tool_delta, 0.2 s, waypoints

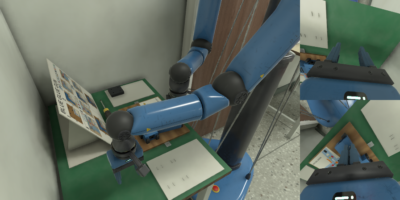R 105 576 600, 0 100 0, -5 0 -100, 8. L -76 570 335, 0 100 0, -88 0 -47, 56. Base. Camera 1432, -1 62 78, 100 1 0

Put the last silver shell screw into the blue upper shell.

R500500503500500500492 L500500500 B500500500
